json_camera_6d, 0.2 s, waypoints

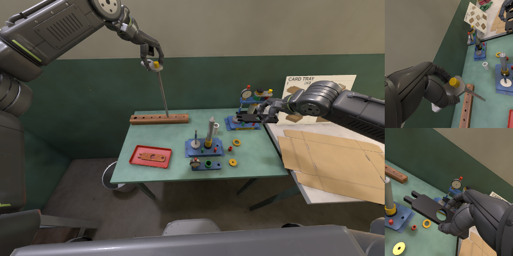R 286 -45 525, -18 61 78, 8 -78 63, 35, tips 13 15 104, 19 62 105, 6 62 105, -8 35 47, -18 35 43. L -141 -234 478, 0 64 76, -68 56 -47, 35, tips 13 -14 105, 19 -61 105, 6 -61 105, -8 -36 47, -18 -35 43. Base. Head -3 50. Camera 688, 0 -64 -77
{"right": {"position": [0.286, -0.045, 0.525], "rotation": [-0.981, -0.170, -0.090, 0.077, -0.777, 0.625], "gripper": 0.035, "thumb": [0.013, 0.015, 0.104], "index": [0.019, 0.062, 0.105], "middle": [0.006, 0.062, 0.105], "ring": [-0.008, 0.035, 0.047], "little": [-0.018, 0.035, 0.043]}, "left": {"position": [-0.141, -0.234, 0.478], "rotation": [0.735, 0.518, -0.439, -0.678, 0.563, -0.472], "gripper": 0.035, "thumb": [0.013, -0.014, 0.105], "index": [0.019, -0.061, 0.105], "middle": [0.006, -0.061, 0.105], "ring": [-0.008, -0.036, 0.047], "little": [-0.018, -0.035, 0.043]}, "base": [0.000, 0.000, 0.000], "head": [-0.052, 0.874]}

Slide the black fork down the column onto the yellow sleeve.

{"right": {"position": [0.217, -0.059, 0.530], "rotation": [-0.979, -0.151, -0.137, 0.034, -0.783, 0.621], "gripper": 0.020, "thumb": [0.016, 0.049, 0.092], "index": [0.018, 0.044, 0.100], "middle": [0.005, 0.045, 0.099], "ring": [-0.008, 0.035, 0.047], "little": [-0.018, 0.035, 0.043]}, "left": {"position": [-0.142, -0.235, 0.477], "rotation": [0.735, 0.517, -0.439, -0.679, 0.563, -0.471], "gripper": 0.020, "thumb": [0.017, -0.053, 0.090], "index": [0.017, -0.042, 0.099], "middle": [0.005, -0.044, 0.098], "ring": [-0.008, -0.036, 0.047], "little": [-0.018, -0.035, 0.043]}, "base": [0.000, 0.000, 0.000], "head": [-0.051, 0.874]}
